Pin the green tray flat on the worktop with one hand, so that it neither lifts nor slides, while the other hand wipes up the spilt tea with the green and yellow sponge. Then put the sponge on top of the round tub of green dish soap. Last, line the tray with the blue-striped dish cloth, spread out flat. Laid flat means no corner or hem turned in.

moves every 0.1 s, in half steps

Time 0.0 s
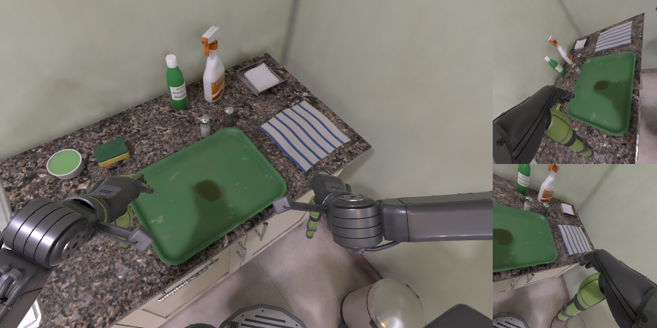C558 R540642311501600499517500599096t515488623i521606624m504606625r487607622l472604602e609572278 L449635302500600500483500401096t515512623i521394624m504394625r487393622l472396602e413606212

R502498498 L502498498
Rt507504501i500503499m500501500
Rt537527501i501509496m500509499r500504499
Rt558557487i503525486m500522495r499513495l497504497
Rt550582467i505530479m500539482r497528485l494509493
Rt510587453i505527478m500535479r496531480l490516486
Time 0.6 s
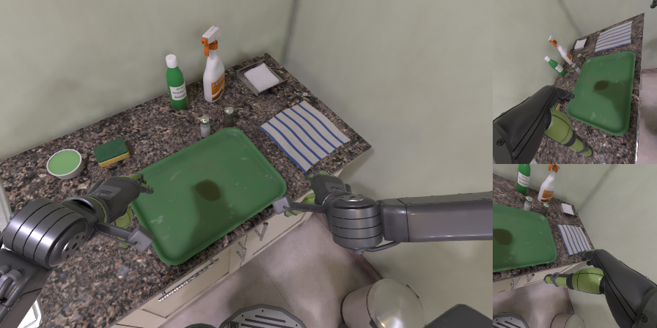C558 R540642311501600499517500599073t575541612i524627613m504630619r486621616l470607601e609572278 L449635302500600500483500401096t515512623i521394624m504394625r487393622l472396602e413607212

Rt485561464i503516485r496521484l491516485
Ri501506494l494508492
Rt488509495i499500500m501500500
Rt495494506i493474520m500478515r500489509l499499501
Rt492479512i490441528m500425517r503447521l502477512
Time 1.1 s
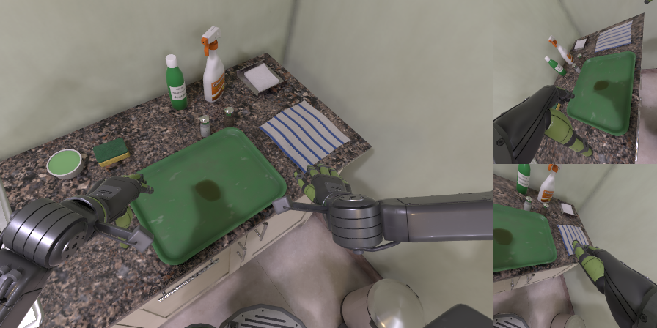C558 R540641311501600499517500599026t558600578i524635607m504646609r482640602l461618592e609572278 L449635302500600500483500401096t515512623i521394624m504394625r487393622l472396602e413607212

Rt483465511i493420520m501400482r506409498l511438506
Rt471457500i497438506m502422455r507415458l515425477
Rt473464494m502467456r505454448l511449457
Rt482478494i500491498m501494480l507483464
Rt490489497i500498499m500499494r500499490l503499485
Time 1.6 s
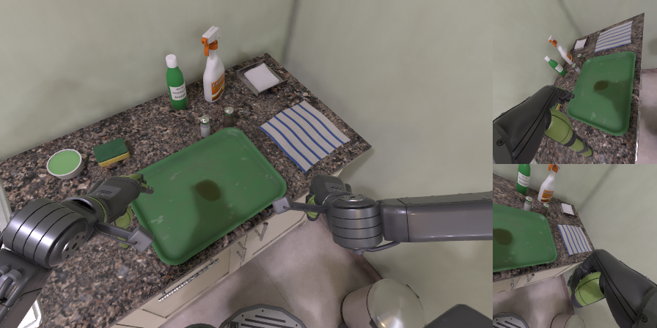C558 R540642311501600499517500599000t526548583i516554626m506544576r490540570l477539564e609572278 L449635302500600500483500401096t515512623i521394624m504394625r487393622l472396602e413607212

Rt497498498i500498500m500500498r500500496l501500495 Lt500499500i500501500m500501500r500501500l500501500
R497508512502496500500t498498498i500496499 L498512508500496500500t500496501i500505501m500505500r500505500l500503502
R486522531504488502500i501493498 L489532519500490500500t500495501i500507501r500505500
R475538553508478502500i501496499 L478554537500484502500t500494501m500505500r500505500
R468548568512472503500 L469568552500478502500t500492502i500503501m500501500r500504500l500503502
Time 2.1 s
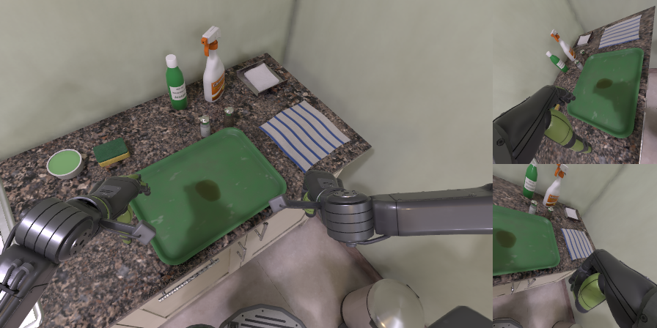C558 R536646317500600502508498600000t522545580i517548624m506544574r490540566l478539560e608575281 L447642306500600500490500401092t515507624i521401625m504399625r488399622l472398604e413606214

R465554576512468505500 L462570562500476500500t500479502i500510501m500505500
R463556580512466505500 L456564569500476500500t500493501i500504500m500502500
R463556580514466505500 L451554575502478502500t500486501i500508501m500505501
R463556578514468505500 L449542577502478502500t500512498i500493499m500499500
R465556576514468505500 L447532581502478502500m500499500
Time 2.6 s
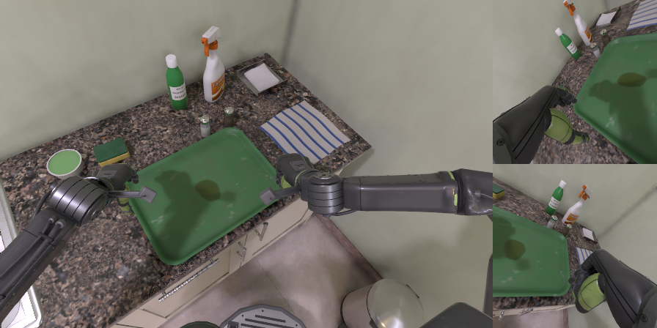C558 R526661339495599512478487597000t521545580i517548625m506544574r490540566l478539560e605590292 L435658325501600500511499401071t515492626i521408627m504403626r488401622l472401605e409607230

R465554576514468505500 L445524583502480502500
R463554578514466505500 L445518585500482502500
R463554578514466505500 L445516585500482500500
R463554578514466505500 L445516585502482500500
R465554578514468505500e471596522 L443516585502482502500
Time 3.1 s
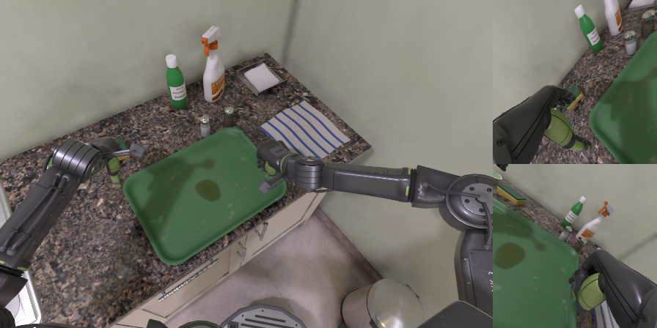C558 R515676360486597520451476584000t521545580i517548625m506544574r490540566l478539560e600608299 L420664348501600499527499404088t515504624i521402625m504402625r488401622l472401605e407620251

R470546566512472505500e471598518 L445520583502482502500
R479536553510478505500e471574508 L447526581502482500500
R488518533508486504500e478546503 L449534579500480500500
L449540575500480502500e538548589
R500498498 L458538563500482502500e539532575
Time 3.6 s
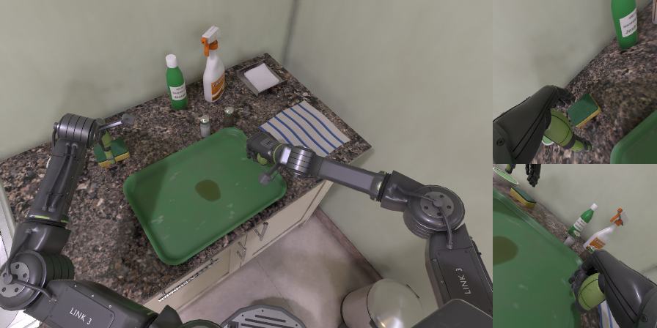C558 R509685373480595523438469572000t521545580i517548625m506544574r490540566l478539560e595624301 L405673371501600499543499410088t515504624i521402625m504402625r488401622l472401605e414636273

L469526548502486502500e536526560
R502498496 L484518527502492502500e524516538
L493506510e513510517
Le506504506
hold
